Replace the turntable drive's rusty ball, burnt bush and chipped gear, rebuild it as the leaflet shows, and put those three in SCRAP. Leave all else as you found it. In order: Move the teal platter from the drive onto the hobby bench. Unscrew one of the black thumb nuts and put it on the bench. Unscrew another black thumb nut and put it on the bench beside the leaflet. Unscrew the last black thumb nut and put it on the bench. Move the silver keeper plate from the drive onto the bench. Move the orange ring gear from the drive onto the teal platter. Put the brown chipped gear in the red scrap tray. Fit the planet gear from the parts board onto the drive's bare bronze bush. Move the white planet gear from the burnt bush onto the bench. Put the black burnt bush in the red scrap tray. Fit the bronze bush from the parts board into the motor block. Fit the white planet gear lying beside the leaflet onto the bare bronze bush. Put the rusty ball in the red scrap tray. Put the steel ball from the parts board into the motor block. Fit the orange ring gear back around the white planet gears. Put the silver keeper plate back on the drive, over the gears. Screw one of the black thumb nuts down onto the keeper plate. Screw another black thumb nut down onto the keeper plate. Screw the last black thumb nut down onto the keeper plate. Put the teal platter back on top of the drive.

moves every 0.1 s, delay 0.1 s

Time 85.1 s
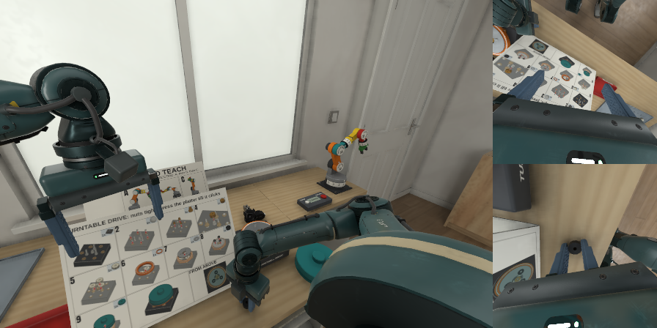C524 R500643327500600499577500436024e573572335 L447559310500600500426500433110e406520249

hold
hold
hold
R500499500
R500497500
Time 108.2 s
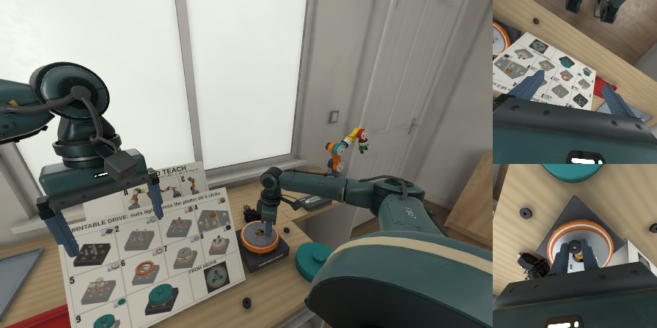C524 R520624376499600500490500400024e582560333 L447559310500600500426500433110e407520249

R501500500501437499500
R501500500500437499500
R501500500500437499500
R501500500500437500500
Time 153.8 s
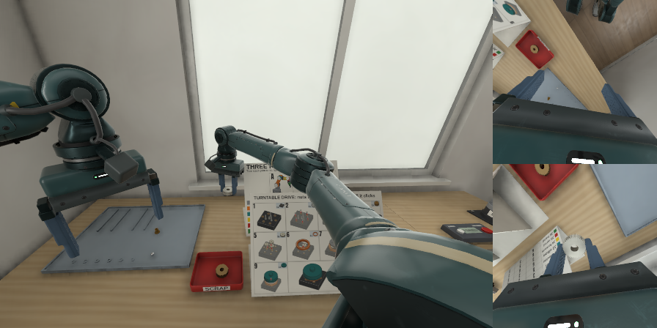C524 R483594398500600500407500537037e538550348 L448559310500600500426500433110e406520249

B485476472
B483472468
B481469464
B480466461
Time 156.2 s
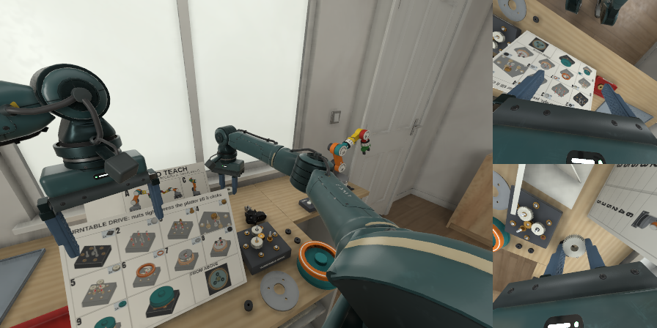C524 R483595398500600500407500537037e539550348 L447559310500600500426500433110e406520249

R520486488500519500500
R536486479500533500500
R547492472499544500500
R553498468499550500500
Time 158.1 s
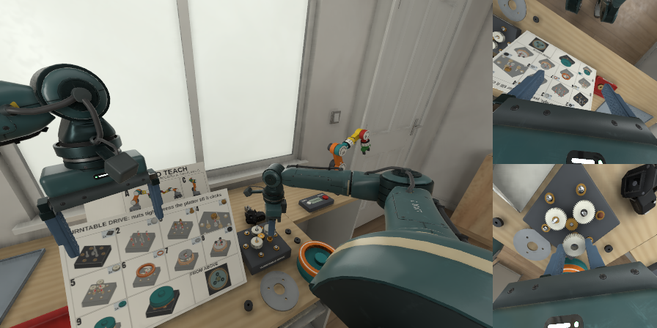C524 R521620374500600500506500600037e584554333 L447559310500600500426500433110e406520249

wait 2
R500501500
R501503500
R503505500
R503505500
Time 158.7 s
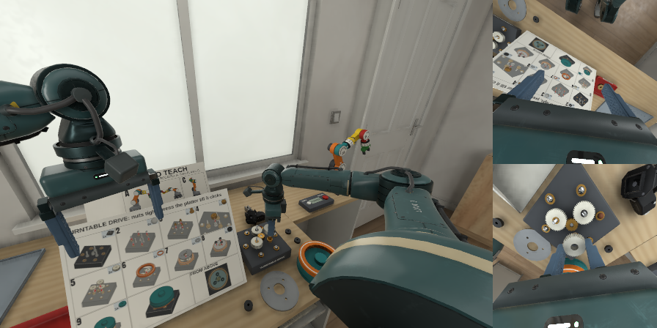C524 R521620374500600500506500600037e584554333 L447559310500600500426500433110e406520249

R503505500
R502506500
R501506500e500497501
R500506500
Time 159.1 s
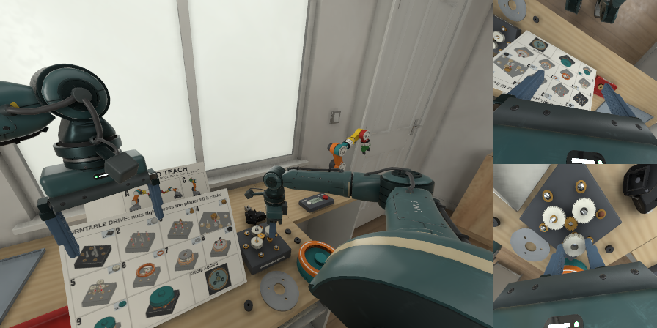C524 R522623374500600500506500600037e584554333 L447559310500600500426500433110e406520249

R499505500
R500506499
R500506500
R500506500
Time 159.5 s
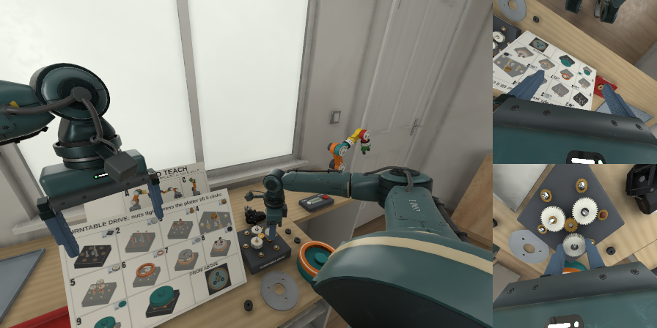C524 R522625374500600500506500600037e584553333 L447559310500600500426500433110e406520249

R500506500
R500507500
R500500500500500500500
hold
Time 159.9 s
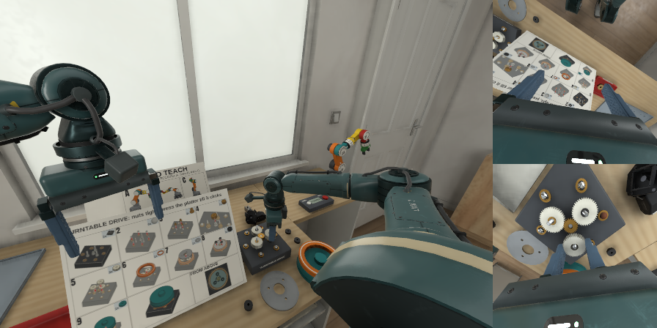C524 R522626374499600501507499600037e583554334 L447559310500600500426500433110e406520249

hold
hold
hold
hold
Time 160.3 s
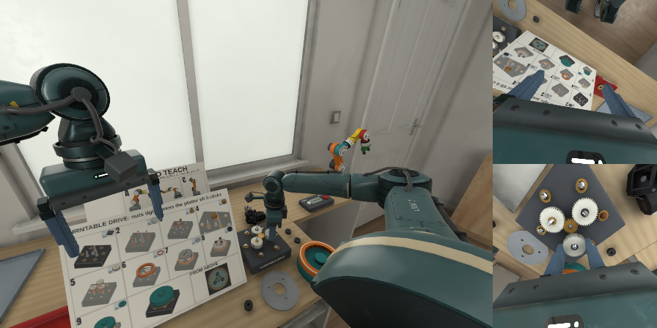C524 R522625374499600500506500600037e584554333 L447559310500600500426500433110e406520249

R500503500499500499500
R500505500
hold
hold
hold
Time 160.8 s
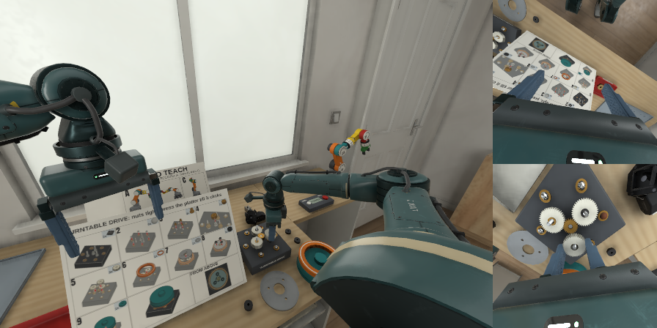C524 R522626374500600500507500600037e583554334 L447559310500600500426500433110e406520249

R501503499
R501501500
R501502500
R501504500
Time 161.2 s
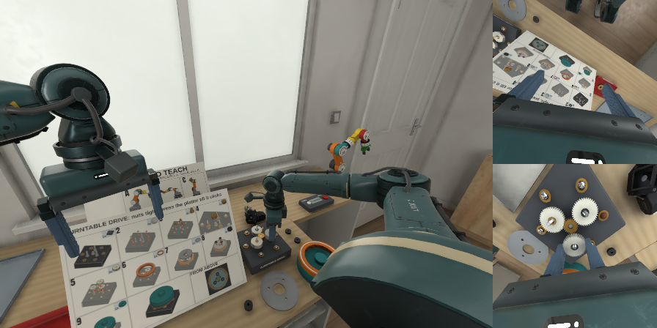C524 R522625374500600500506500600037e583554333 L447559310500600500426500433110e406520249

R501507500
R501509500
R500501501500500500500
R501501500
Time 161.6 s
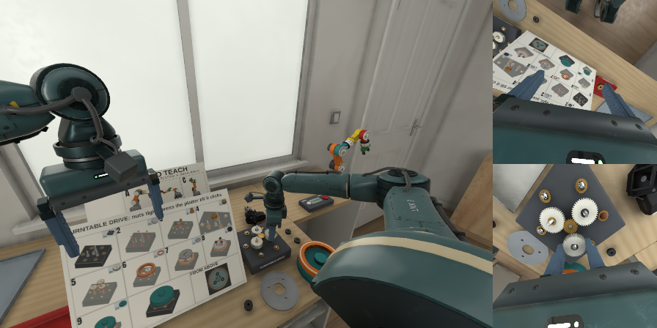C524 R522626374500600500507500600037e583554334 L447559310500600500426500433110e406520249

hold
hold
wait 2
R501503499
R501505499
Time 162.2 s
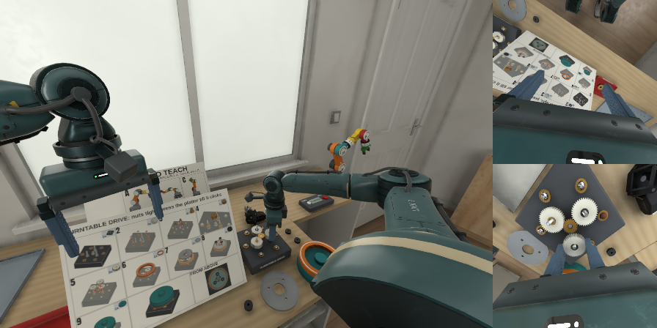C524 R522625374499600500507500600037e583554333 L447559310500600500426500433110e406520249

hold
R501505499499500499500
hold
hold
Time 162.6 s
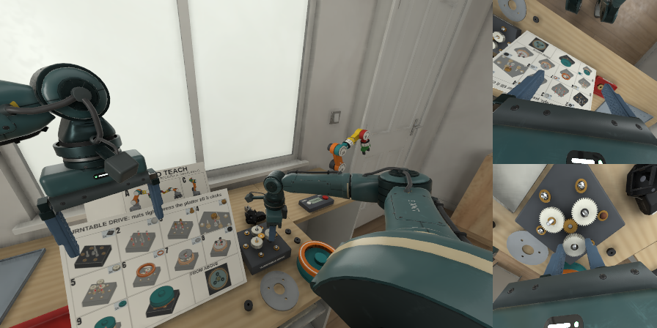C524 R522626374499600500507500600037e583554333 L448559310500600500426500433110e406520249

R501504499
R501501499
R500501499
R500503500
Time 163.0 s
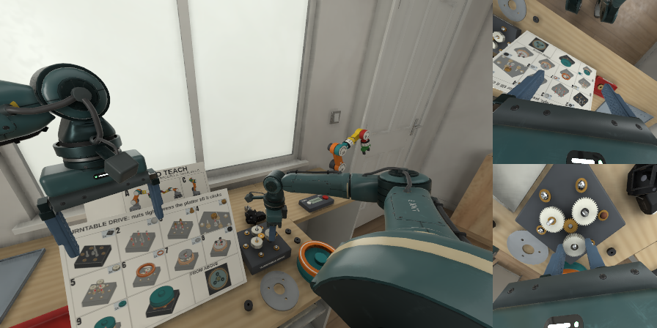C524 R522625374500600500507500600037e583554333 L447559310500600500426500433110e406520249

R500505500
R500508500
R500510500
R500501500
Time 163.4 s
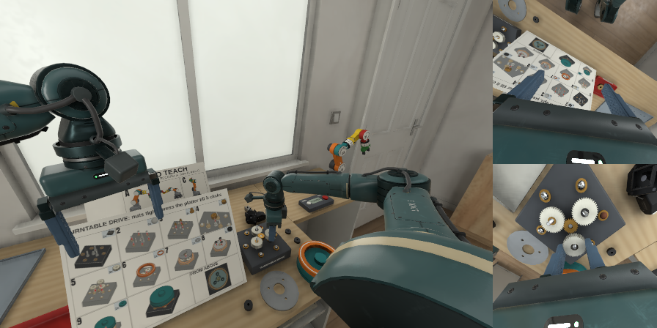C524 R522626374499600500507500600037e583554334 L447559310500600500426500433110e406520250

hold
hold
hold
hold
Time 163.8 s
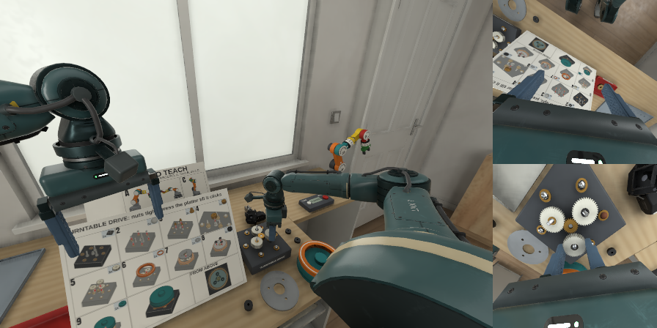C524 R522625374500600500507500600037e583554333 L447559310500600500426500433110e406520249

hold
R500503500
R500505500
hold
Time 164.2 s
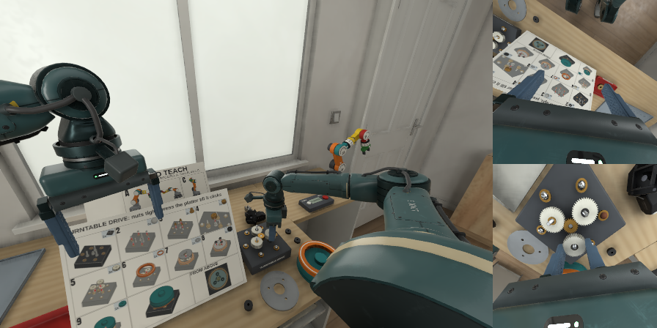C524 R522626374500600500507500600037e583554334 L447559310500600500426500433110e406520249

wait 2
R500504500
R500502500
R500501499
R500503500
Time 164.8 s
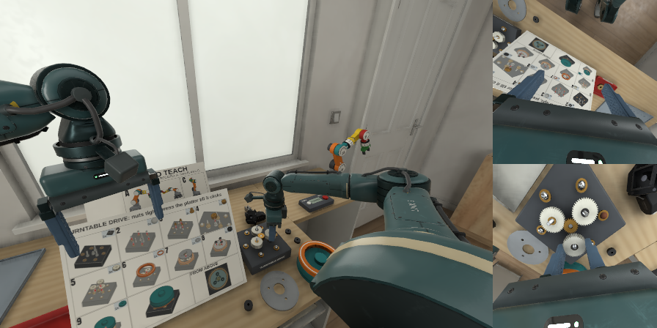C524 R522625374500600500507500600037e583554333 L447559310500600500426500433110e406520249

R500506500
R500508500
R500501501
R500501500
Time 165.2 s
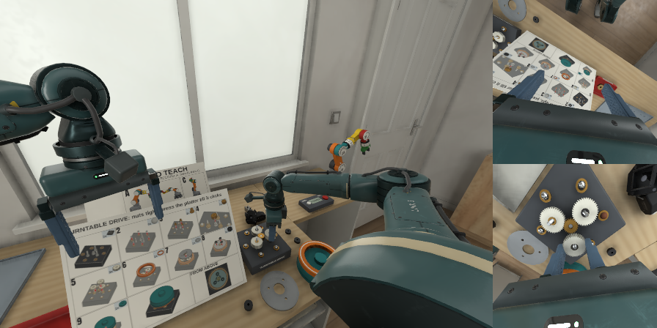C524 R522626374500600500507500600037e583554334 L447559310500600500426500433110e406520250

hold
hold
hold
hold
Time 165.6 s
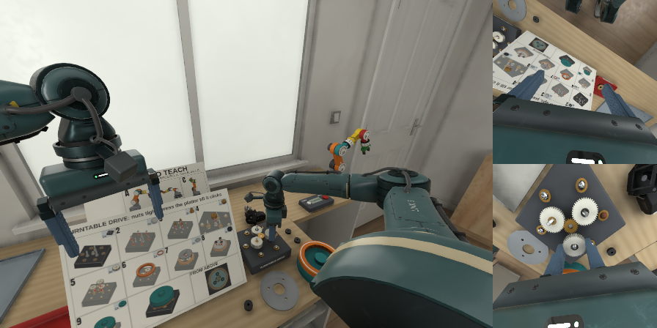C524 R522625374500600500507500600037e583554333 L447559310500600500426500433110e406520249

R500503499
R500505499
hold
hold
hold
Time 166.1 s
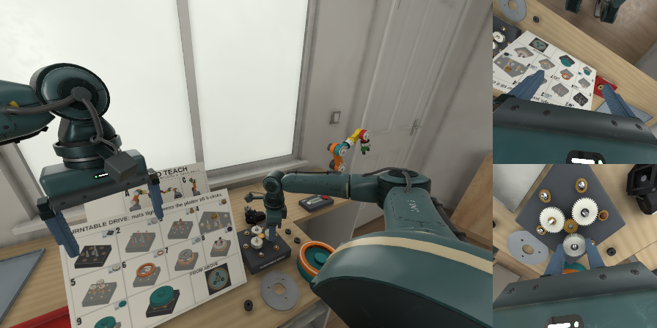C524 R522626374500600500507500600037e583554333 L447559310500600500426500433110e406520249

R500504499
R500502499
R500501499
R499503500
R499506500
R500508500
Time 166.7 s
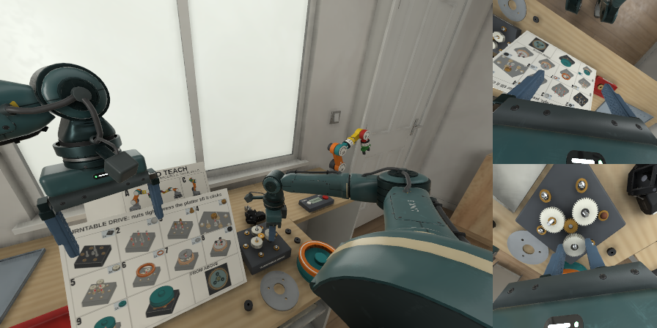C524 R522626374500600500507500600037e583554334 L447559310500600500426500433110e406520249

R500511500
R500501500
hold
hold
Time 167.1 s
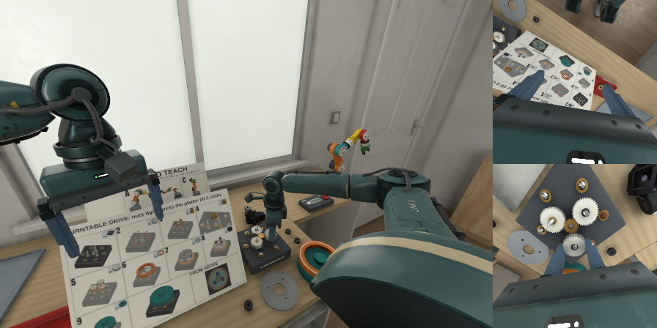C524 R522625374500600500507500600037e583554333 L447559310500600500426500433110e406520249

hold
hold
hold
hold
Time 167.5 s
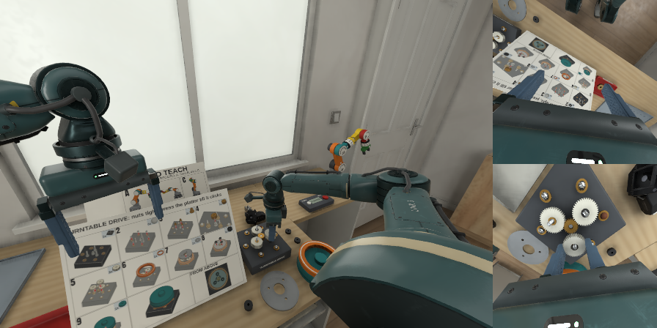C524 R522625374500600500507500600037e583554333 L447559310500600500426500433110e406520249

R500502500
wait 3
R501503500
R500502499
R499502499
R499503501
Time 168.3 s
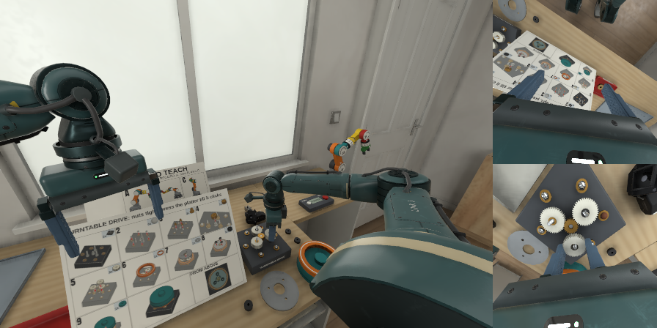C524 R522625374500600500507500600037e583554333 L447559310500600500426500433110e406520249

hold
R499502501
R500502501
R501502502
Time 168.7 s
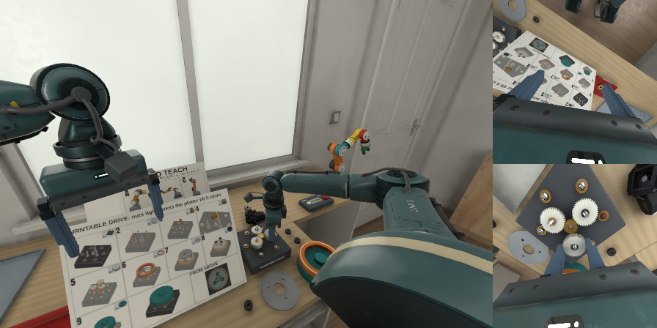C524 R522625374500600500507500600037e583554334 L447559310500600500426500433110e406520249

hold
R502502500
R501501500
hold
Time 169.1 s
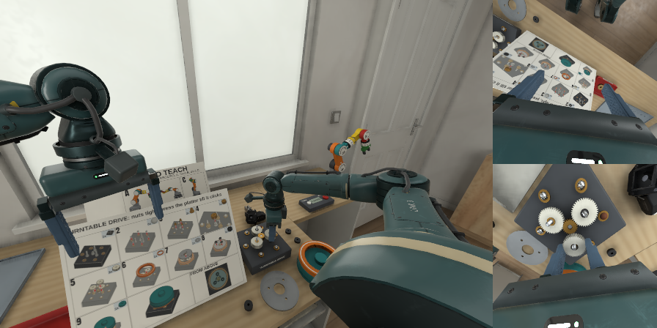C524 R522626374500600500507500600037e583554333 L447559310500600500426500433110e406520249

R500501501
R500503501
hold
R500503500
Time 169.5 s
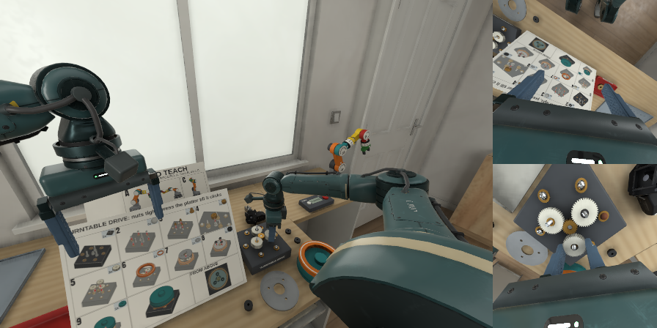C524 R522627374500600500507500600037e583555334 L447559310500600500426500433110e406520249

R500503500
R500503500
R500503500
R500503500
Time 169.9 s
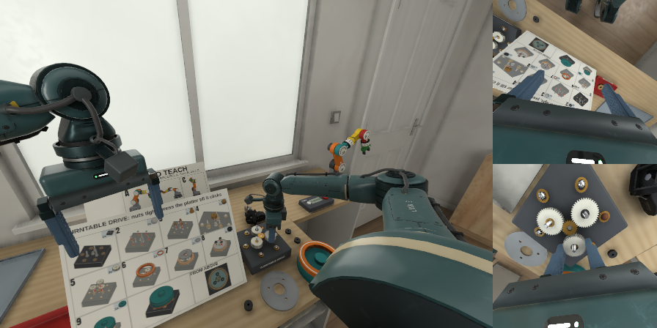C524 R522628374500600500507500600037e583555334 L447559310500600500426500433110e406520249

R500503500
R500503500499500501500
R500503500
R500503500500500500500
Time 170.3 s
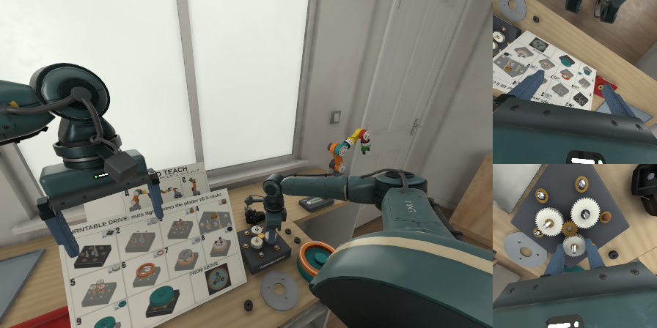C524 R522629374499600499507501600037e583555334 L447559310500600500426500433110e406520249

R500503500
R500504500
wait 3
R501504499
R501503499
hold
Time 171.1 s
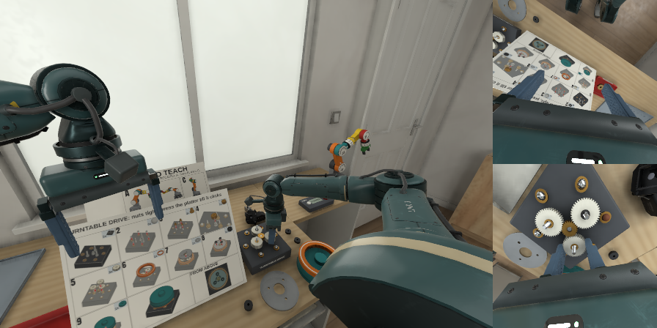C524 R522629374499600500507500600037e583555334 L447559310500600500426500433110e406520249

R500500500500500500500
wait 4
R500501500
R500502500
R500503500
hold
hold
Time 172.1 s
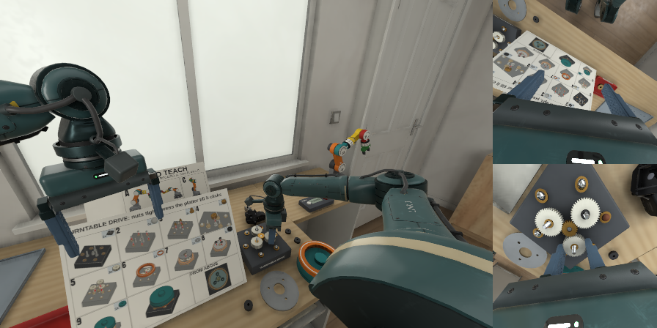C524 R522629374499600500507500600037e583555334 L447559310500600500426500433110e406520249

hold
R500503501
hold
R501503500
hold
R500503499
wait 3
R499503499
R498503500
R499503500
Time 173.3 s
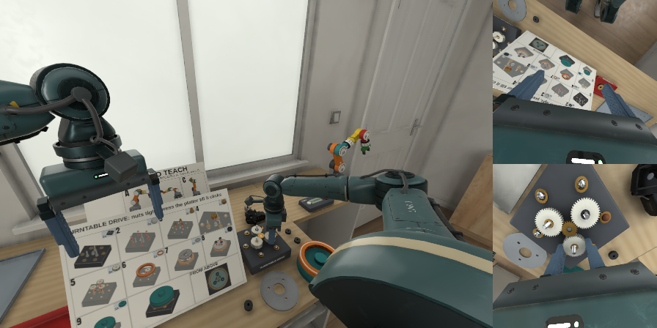C524 R522629374499600500507500600037e582555334 L447559310500600500426500433110e406520249

R500503501
R500502501
R501503502
hold
R503502501
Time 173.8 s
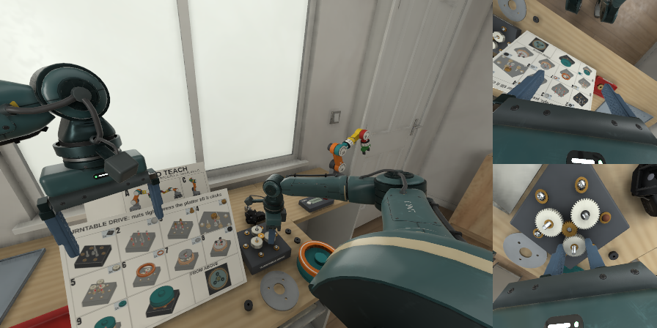C524 R522629375499600499507501600037e582555334 L447559310500600500426500433110e407520249

R503503501
hold
R504503501
R505503500
R505503499
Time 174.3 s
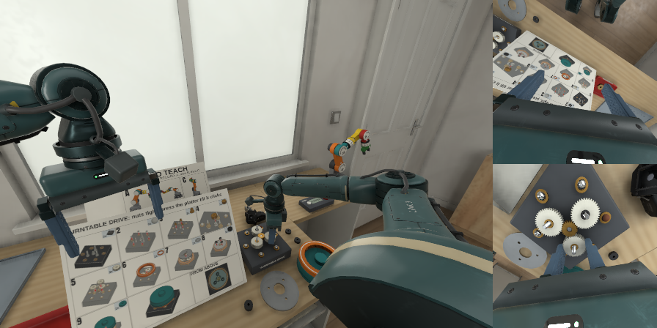C524 R522629374498600500506500600037e583555334 L448559310500600500426500433110e407520249

R504503498
hold
R504503498
R504504497
R503504497
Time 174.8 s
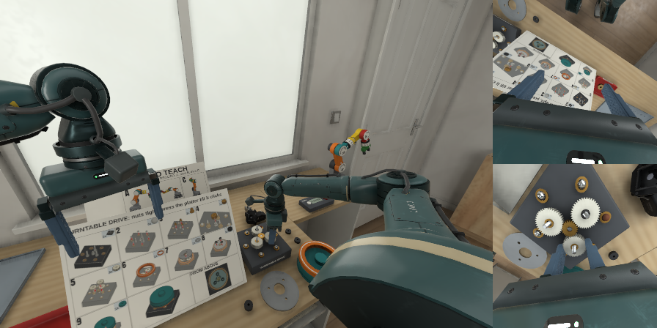C524 R522629374498600500507500600037e584555333 L448559310500600500426500433110e407520249

R502504497
R501503497
R500504498
R500503499
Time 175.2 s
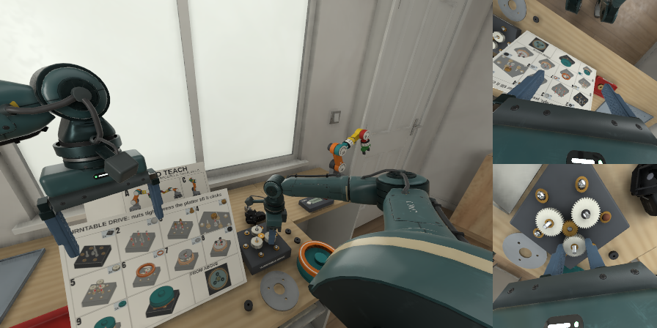C524 R522629374499600501507500600037e583555333 L447559310500600500426500433110e406520249

R499503500
hold
hold
R499503501
hold
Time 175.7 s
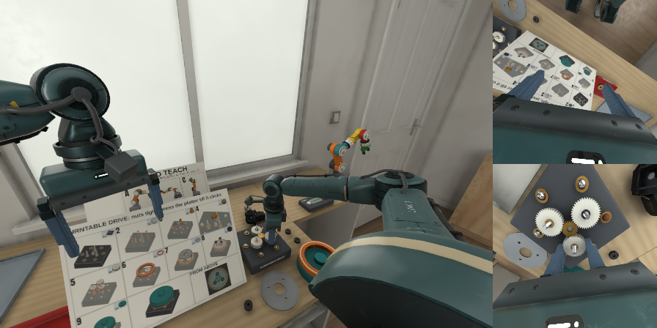C524 R522629374499600500507500600037e582555334 L447559310500600500426500433110e406520249

R498503501
R498502501
R499502502
R499503503
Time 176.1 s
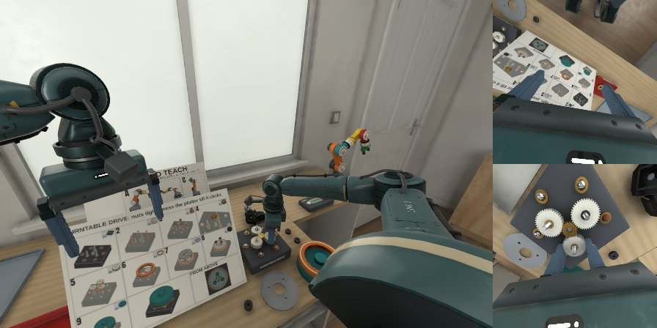C524 R522629374500600499507501600037e582555334 L447559310500600500426500433110e406520249

R499502504
hold
R500503505
R500501501500500500500
hold
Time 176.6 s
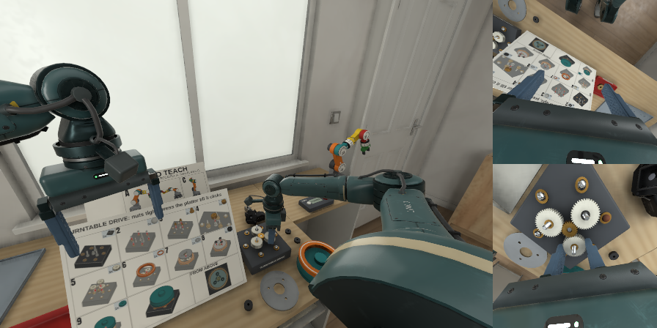C524 R522629375500600499506501600037e582556334 L447559310500600500426500433110e406520249

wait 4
R500502501
R500503501
hold
hold
hold
R500502500
hold
R500503500
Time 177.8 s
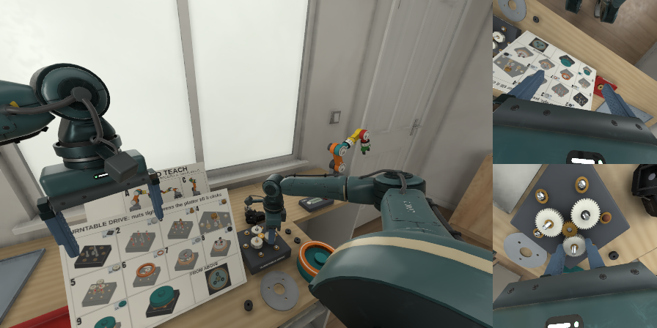C524 R522629374500600499507501600037e582555334 L447559310500600500426500433110e406520249

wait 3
R501503500
R500503499
R499503499
R499503500
hold
R499502501
hold
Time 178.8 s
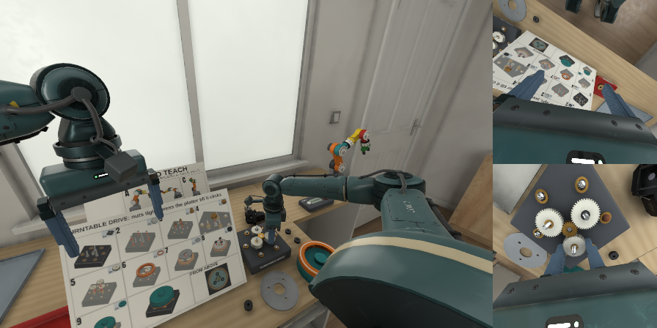C524 R522629374500600499507501600037e582556334 L447559310500600500426500433110e406520249

R500503502
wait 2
R501502501
R502503501
hold
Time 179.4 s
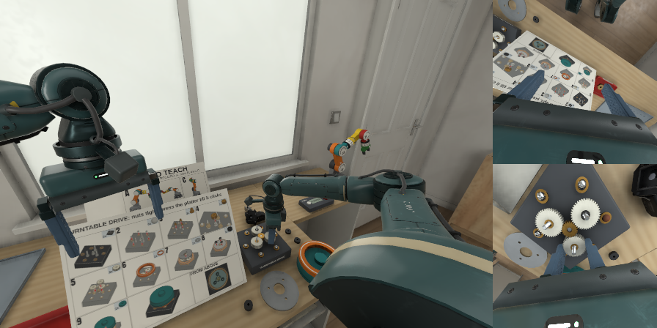C524 R522629374499600499506501600037e582555334 L447559310500600500426500433110e406520249

hold
R502502499
R501503499
R501503499
R500503499
R499503498
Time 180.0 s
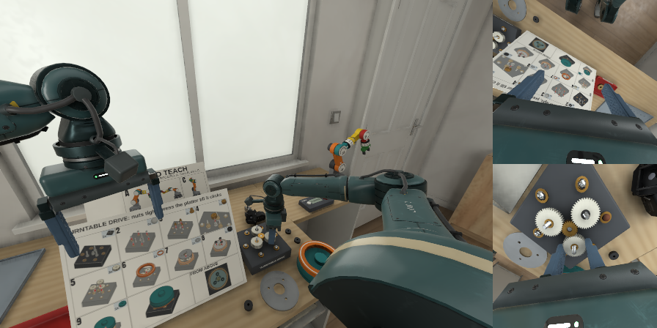C524 R522629374499600499507501600037e583555334 L447559310500600500426500433110e406520249

R498503498
R498503499
R497503500
hold
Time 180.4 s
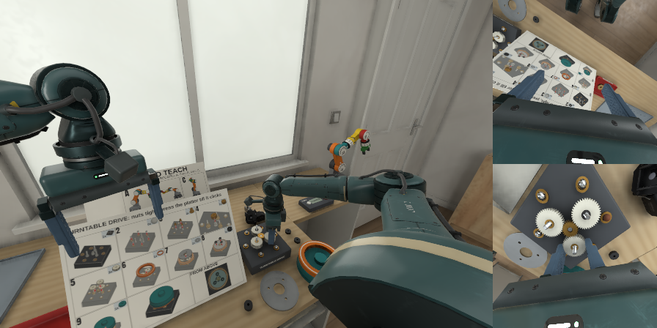C524 R522629374500600499507501600037e582555334 L447559310500600500426500433110e406520249

R497503501
R496503502
R496502503
R497502503
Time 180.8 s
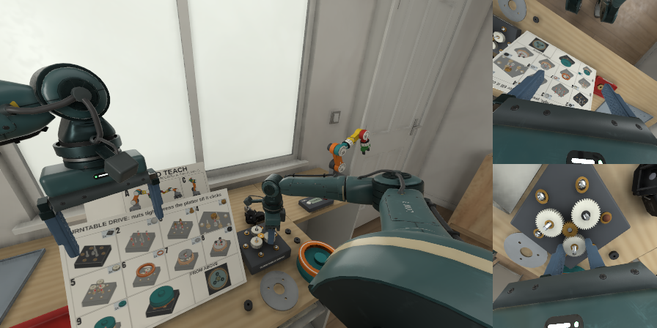C524 R522629374501600498507502600037e581556335 L447559310500600500426500433110e406520249

R498502503
R499502502
R500502501
R500502500
R501502499
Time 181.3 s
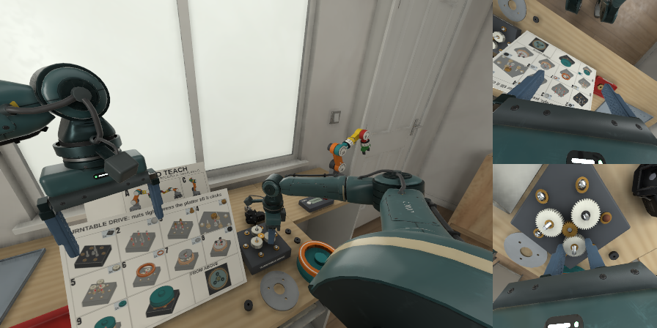C524 R522629374500600498506502600037e582556334 L447559310500600500426500433110e406520249

hold
R501502498
R501503498
hold
